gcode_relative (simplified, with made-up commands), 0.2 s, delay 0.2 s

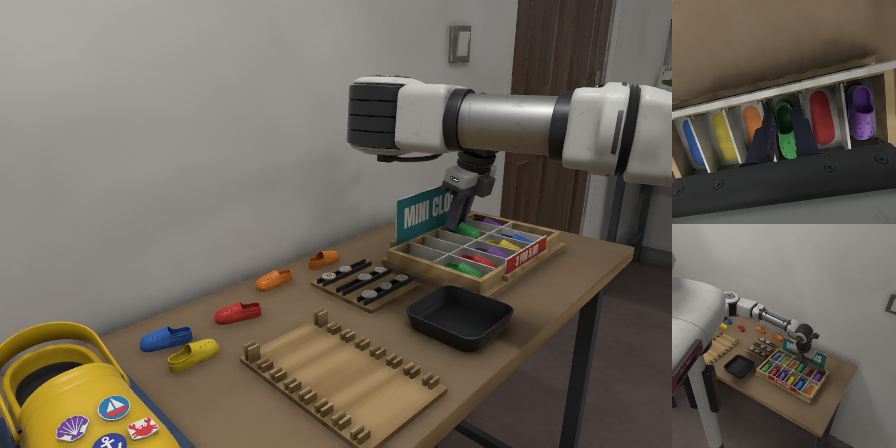R 575 -424 54, 23 -9 -97, -37 -93 0, 20. Base. Camera 403 514 385, 40 -85 -33, -91 -41 -3

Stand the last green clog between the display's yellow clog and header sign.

G91 G1 X0.0 Y0.0 Z-3.3 A0.0 B0.0 C0.0 S35.5
